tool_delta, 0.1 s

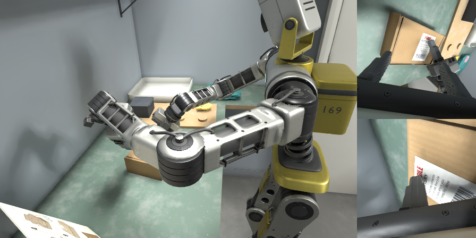R -149 548 829, -71 71 1, 71 71 0, 0. L -189 433 676, 13 81 57, 17 -59 79, 90. Base. Camera 643, -3 50 87, 100 6 0

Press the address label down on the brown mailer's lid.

R489524484500500500500 L500500500500500500500 B500500500
